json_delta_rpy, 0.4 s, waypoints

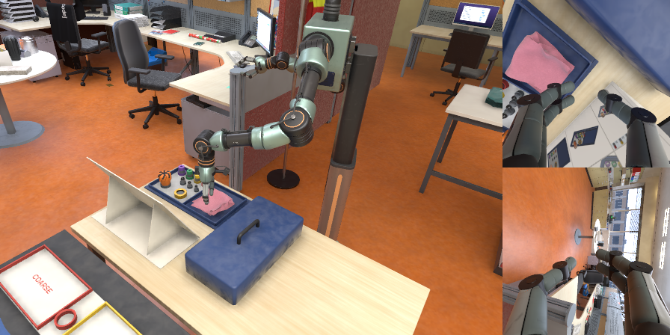R 507 -281 372, 95 -1 -31, 31 0 95, 28, tips 0 -23 146, 12 22 146, -12 23 147. L 362 553 143, 0 0 -100, -27 96 0, 34, tips 0 26 145, 12 -25 146, -12 -25 147. Base. Camera -67 1513 966, 22 -81 -55, -96 -29 4

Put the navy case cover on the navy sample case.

{"right": {"position": {"x": 0.0, "y": -0.2, "z": 0.0}, "grip": 0.22, "thumb": {"thumb_x": 0.0, "thumb_y": 0.1, "thumb_z": 0.0}, "index": {"index_x": 0.0, "index_y": 0.3, "index_z": 0.1}, "middle": {"middle_x": 0.0, "middle_y": 0.8, "middle_z": -0.7}}, "left": {"position": {"x": 10.3, "y": 80.4, "z": 17.9}, "rotation": {"roll": 0.3, "pitch": -0.1, "yaw": 26.4}, "thumb": {"thumb_x": 0.0, "thumb_y": 0.1, "thumb_z": 0.0}, "index": {"index_x": 0.0, "index_y": -0.1, "index_z": -0.1}, "middle": {"middle_x": 0.0, "middle_y": 0.3, "middle_z": -0.1}}, "base": {"forward": -0.2, "left": 0.0, "turn_left": 0.0}}
